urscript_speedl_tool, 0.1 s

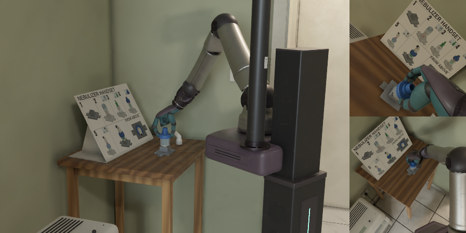R -41 505 1971, 0 100 0, -97 0 24, 44, tips 16 14 124, 24 72 125, 6 73 125, -10 42 56, -22 41 51. Camera 589, 0 21 98, 100 -1 0

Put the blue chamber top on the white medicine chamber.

speedl(in_tool([-0.002, 0.007, 0.001, 0.01, 0.02, 1.86]), a=5)
rq_move(178)
set_thumb([0.000, 0.000, 0.000])
set_index([0.000, 0.000, 0.000])
set_middle([0.000, 0.000, 0.000])
set_ring([0.000, 0.000, 0.000])
set_little([0.000, 0.000, 0.000])
